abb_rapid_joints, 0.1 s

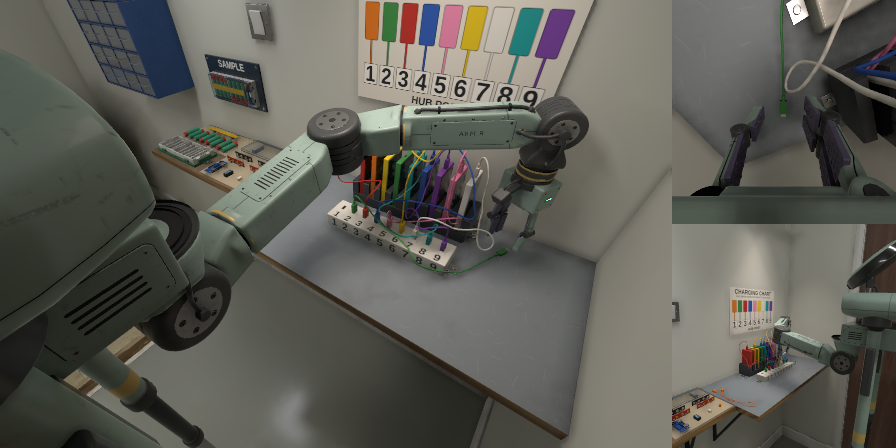R joints -5 101 88 70 -100 -95 -39, 760 -318 64, 0 0 -100, 44 90 0, 50. Torso joints 585. Base. Camera 168 -330 534, 58 47 -66, 60 -80 -4
MoveAbsJ [-4.6,100.6,88.2,69.5,-99.5,-95.4,-39.4], vmax, fine, tool0;
g_MoveTo 50.1;
Set_torso [585.2];
Set_base [0.0,0.0,0.0];

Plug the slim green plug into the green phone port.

MoveAbsJ [-4.7,99.9,88.5,69.9,-99.0,-94.9,-39.5], vmax, fine, tool0;
g_MoveTo 18.1;
Set_base [-0.1,0.0,0.0];
